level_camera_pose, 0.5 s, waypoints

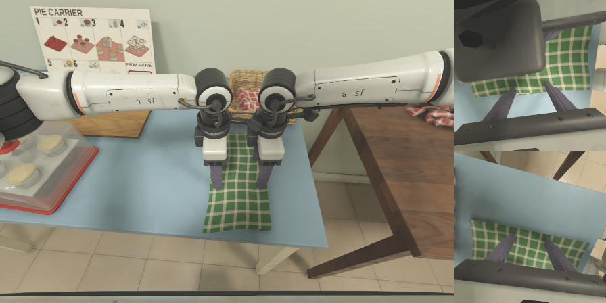R 89 460 293, 0 100 0, 1 0 -100, 80. L -27 460 292, 0 100 0, 1 0 -100, 80. Base. Head 0 52. Camera 1298, 0 79 62, 100 0 0
R522615323500600500501500400080 L493615323500600500501500400080 B500500500 E500500

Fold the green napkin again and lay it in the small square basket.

R522616323500600500501500400070 L493616323500600500501500400070 E499500
